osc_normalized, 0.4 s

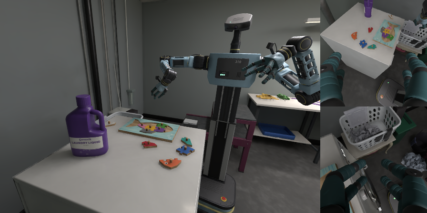R 318 -482 168, -20 -59 -78, -94 33 0, 26, tips 19 -21 131, 19 21 131, -19 21 131, -19 -21 131. L 443 113 382, 34 -69 -64, -85 -52 10, 112, tips 19 66 131, 19 -66 131, -19 -66 131, -19 66 131. Base. Camera 1297 41 464, -85 -42 -33, -45 89 2

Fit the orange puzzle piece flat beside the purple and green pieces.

[0.000, -0.004, -0.002, 0.000, 0.000, 0.000, 0.53, 0.000, 0.000, 0.000, 0.000, 0.000, 0.000, 0.000, 0.000, 0.000, 0.000, 0.000, 0.000, 0.001, -0.005, 0.000, 0.000, 0.000, 0.000, -1.00, 0.000, 0.000, 0.000, 0.000, 0.000, 0.000, 0.000, 0.000, 0.000, 0.000, 0.000, 0.000, 0.215, -0.548, 0.171]
